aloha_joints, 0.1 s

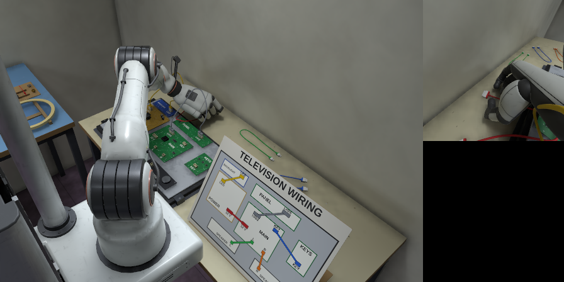R joints -53 72 59 143 -72 6, 662 481 13, 48 19 -86, 39 -92 1, 18, tips 24 39 155, 24 95 157, 9 61 105, -14 57 94, -30 55 84. Torso joints 585. Base. Camera -111 -494 967, 47 58 -67, 78 -63 0
[-0.926, 1.254, 1.036, 2.495, -1.251, 0.097, 0.13, 0.024, 0.039, 0.155, 0.024, 0.095, 0.157, 0.009, 0.061, 0.105, -0.014, 0.057, 0.094, -0.030, 0.055, 0.084, 0.585, 0.000, 0.000, 0.000]

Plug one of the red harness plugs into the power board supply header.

[-0.926, 1.302, 0.947, 2.554, -1.315, 0.100, 0.13, 0.024, 0.039, 0.155, 0.024, 0.095, 0.157, 0.009, 0.062, 0.105, -0.014, 0.057, 0.093, -0.030, 0.055, 0.084, 0.585, 0.000, 0.000, 0.000]
